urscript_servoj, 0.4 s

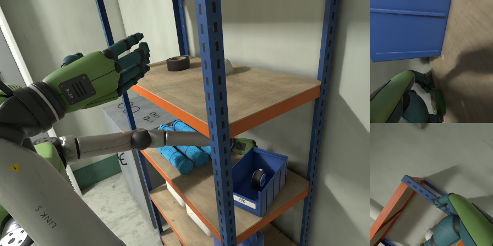R joints 97 52 -6 125 74 -88 129, 322 -218 660, 43 89 14, 88 -45 12, 96, tips 15 -12 123, 21 106 124, 4 106 125, -13 107 122, -28 104 102. L joints 77 9 -88 29 74 -17 -49, 878 136 21, 69 33 -64, -48 87 -8, 52, tips 15 -11 124, 24 -78 125, 7 -77 125, -10 -40 61, -21 -40 55. Camera 286 -677 717, 28 85 -44, 91 -38 -14
servoj([1.6934, 0.9087, -0.1127, 2.1863, 1.2923, -1.5371, 2.2435]) # right
rq_move(0) # right
set_thumb([0.015, -0.012, 0.123]) # right
set_index([0.021, 0.106, 0.124]) # right
set_middle([0.004, 0.106, 0.125]) # right
set_ring([-0.013, 0.107, 0.122]) # right
set_little([-0.028, 0.104, 0.102]) # right
servoj([1.3445, 0.1617, -1.5285, 0.5106, 1.2829, -0.2969, -0.8521]) # left
rq_move(118) # left
set_thumb([0.015, -0.011, 0.124]) # left
set_index([0.024, -0.078, 0.125]) # left
set_middle([0.007, -0.077, 0.125]) # left
set_ring([-0.010, -0.040, 0.061]) # left
set_little([-0.021, -0.040, 0.055]) # left

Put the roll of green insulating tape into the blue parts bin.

servoj([1.6945, 0.9084, -0.1134, 2.1865, 1.2921, -1.5376, 2.2441]) # right
servoj([1.3696, 0.2003, -1.5057, 0.5686, 1.3167, -0.3347, -0.9018]) # left
rq_move(157) # left
set_thumb([0.016, -0.022, 0.123]) # left
set_index([0.023, -0.072, 0.124]) # left
set_middle([0.007, -0.072, 0.123]) # left
set_ring([-0.010, -0.041, 0.057]) # left
set_little([-0.021, -0.041, 0.052]) # left
